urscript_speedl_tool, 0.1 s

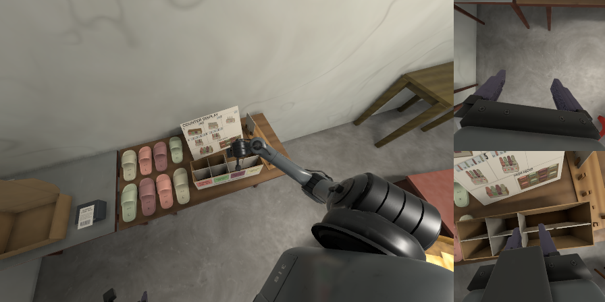R 32 771 429, -12 90 41, 96 0 29, 38. L -341 718 -202, -35 93 13, 91 30 29, 94. Base. Head -49 60. Camera 1785, 0 87 50, 100 0 0

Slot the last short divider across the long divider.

speedl(in_tool([0.226, 0.176, -0.061, -0.01, -0.01, -0.10]), a=5) # right
rq_move(152) # right
speedl(in_tool([0.000, 0.000, 0.000, 0.00, 0.00, 0.00]), a=5) # left
rq_move(0) # left
set_base([0.000, 0.000, 0.00])
set_head([0.00, 0.00])
